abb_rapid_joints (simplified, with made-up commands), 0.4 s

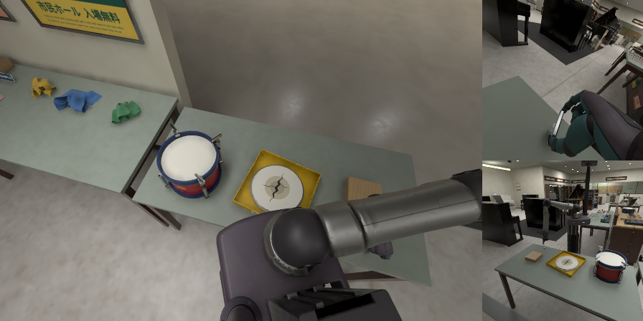R joints 92 79 15 94 88 -54 13, 6 -436 106, -6 -26 -96, -99 17 2, 35, tips 16 12 124, 15 79 125, 6 45 64, -11 42 57, -22 41 52. Torso joints 875. Base. Head -13 60. Camera 5 135 1024, 49 -12 -86, -23 -97 0
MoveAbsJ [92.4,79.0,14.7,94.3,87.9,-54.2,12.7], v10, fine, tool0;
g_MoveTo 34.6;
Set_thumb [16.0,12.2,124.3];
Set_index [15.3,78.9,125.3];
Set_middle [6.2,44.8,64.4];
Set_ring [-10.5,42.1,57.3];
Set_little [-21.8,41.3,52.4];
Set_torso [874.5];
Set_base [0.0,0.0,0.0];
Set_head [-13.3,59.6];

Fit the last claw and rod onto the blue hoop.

MoveAbsJ [94.6,81.2,19.3,86.8,101.2,-61.2,11.9], v80, fine, tool0;
g_MoveTo 19.2;
Set_thumb [16.7,20.2,123.6];
Set_index [15.7,71.9,125.1];
Set_middle [6.3,44.8,64.3];
Set_ring [-10.7,42.4,56.9];
Set_little [-21.2,40.8,52.8];
